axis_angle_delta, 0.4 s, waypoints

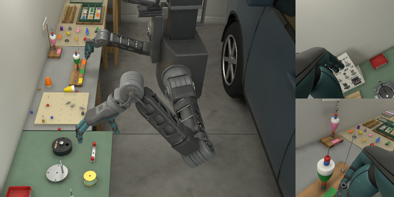R 430 -525 150, 33 9 -94, 25 -97 0, 3, tips 15 33 125, 16 59 126, 7 44 69, -10 41 61. L 382 529 551, 0 0 -100, -100 0 0, 96, tips 15 12 123, 21 -106 124, 4 -106 125, -13 -107 122. Base. Camera 375 1339 1389, -14 -75 -65, -99 15 4

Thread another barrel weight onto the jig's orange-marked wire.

right position: 0.5 -9.4 4.6; rotation: 0.03 0.02 1.00 7.0; gripper: 0.0; thumb: 0.1 0.7 -0.2; index: 0.1 -0.7 -0.2; middle: 0.0 0.0 0.1; ring: 0.0 0.0 0.0
left position: 0.0 0.0 0.0
base: 0.0 0.0 0.0
